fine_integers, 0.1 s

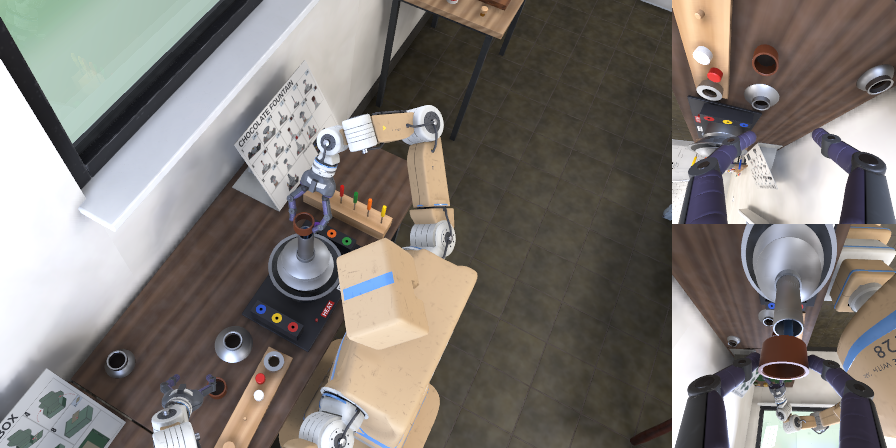R 342 -154 367, 0 59 -81, -100 1 0, 50, tips 0 -34 146, 0 33 146. L 403 298 197, 32 -56 -76, 87 50 0, 65, tips 0 41 146, 0 -40 147. Base. Camera -32 489 1647, 20 -46 -87, -87 -48 5
34228,-15393,36660,-18517,18718,6059,5022,0,-3376,14585,0,3306,14628,40267,29751,19749,12528,21589,-4627,6463,0,4087,14608,0,-4037,14659,0,0,0

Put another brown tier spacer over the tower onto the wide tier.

34154,-15477,36412,-18516,18720,6058,3569,0,-2787,14482,0,2538,14508,40261,29743,19750,12535,21596,-4619,6458,0,4163,14608,0,-4058,14657,21,4,1
